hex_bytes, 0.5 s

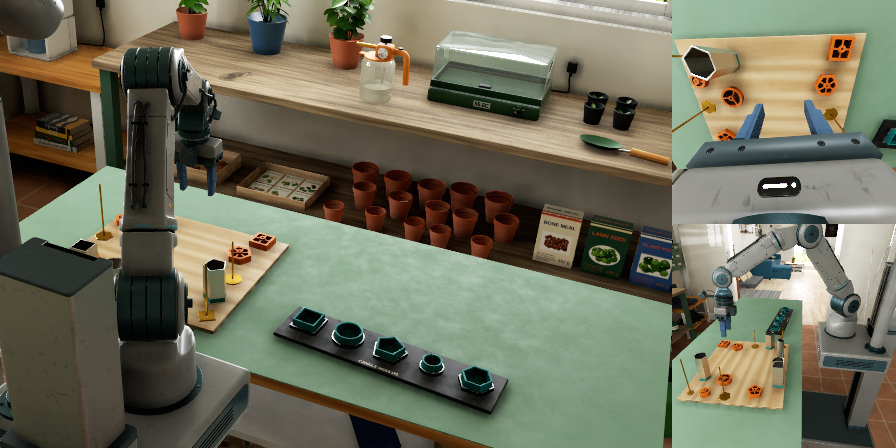R -257 879 1698, 2 100 7, 95 0 -30, 58. Base. Camera 1047, 3 49 87, 100 -6 0

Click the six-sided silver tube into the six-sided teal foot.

AC83267C681583B7717A2800800800
